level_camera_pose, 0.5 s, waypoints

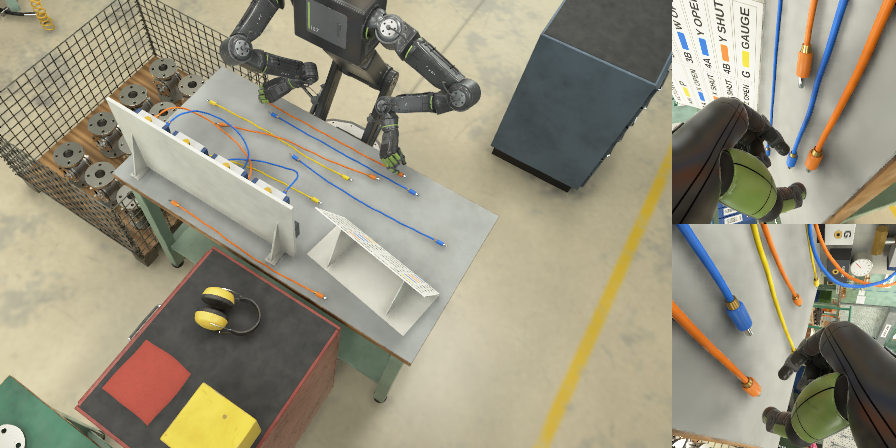R -218 1707 1489, -54 68 50, -69 -1 -72, 18, tips 14 24 124, 15 69 125, 7 44 74, -10 40 66, -21 39 60. L 286 1708 1171, 62 67 -40, 54 0 84, 18, tips 15 -24 125, 15 -70 126, 6 -43 74, -10 -40 66, -21 -39 60. Base. Camera 2550, 3 88 48, 100 -3 0
R445927622446568550431499428018t500500500i500500500m500500500r500500500l500500500 L572927543562567460554500584018t500500500i500500500m500500500r500500500l500500500 B500500500

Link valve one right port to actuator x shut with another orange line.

R445935622446568550432499427018 L571935542562567459555500584018
